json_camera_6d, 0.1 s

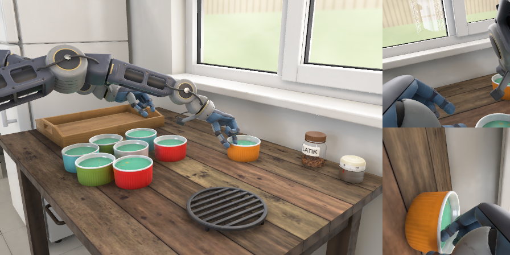R 122 47 1018, 38 91 -15, 78 -23 58, 9, tips 13 24 104, 13 54 105, 5 37 63, -8 34 56. L -138 -53 1069, 64 76 -9, -64 46 -62, 9, tips 13 -24 105, 13 -54 105, 5 -37 62, -9 -33 56. Camera 1159, 0 -96 -29
{"right": {"position": [0.122, 0.047, 1.018], "rotation": [-0.497, 0.339, 0.799, 0.779, -0.230, 0.583], "gripper": 0.009, "thumb": [0.013, 0.024, 0.104], "index": [0.013, 0.054, 0.105], "middle": [0.005, 0.037, 0.063], "ring": [-0.008, 0.034, 0.056]}, "left": {"position": [-0.138, -0.053, 1.069], "rotation": [0.427, -0.454, -0.782, -0.639, 0.461, -0.616], "gripper": 0.009, "thumb": [0.013, -0.024, 0.105], "index": [0.013, -0.054, 0.105], "middle": [0.005, -0.037, 0.062], "ring": [-0.009, -0.033, 0.056]}}

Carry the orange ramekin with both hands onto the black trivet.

{"right": {"position": [0.116, 0.049, 1.014], "rotation": [-0.497, 0.339, 0.799, 0.780, -0.230, 0.583], "gripper": 0.009, "thumb": [0.013, 0.024, 0.104], "index": [0.013, 0.054, 0.105], "middle": [0.005, 0.037, 0.063], "ring": [-0.008, 0.034, 0.056]}, "left": {"position": [-0.138, -0.053, 1.069], "rotation": [0.427, -0.453, -0.782, -0.639, 0.461, -0.616], "gripper": 0.009, "thumb": [0.013, -0.023, 0.105], "index": [0.013, -0.054, 0.105], "middle": [0.005, -0.037, 0.063], "ring": [-0.009, -0.033, 0.056]}}
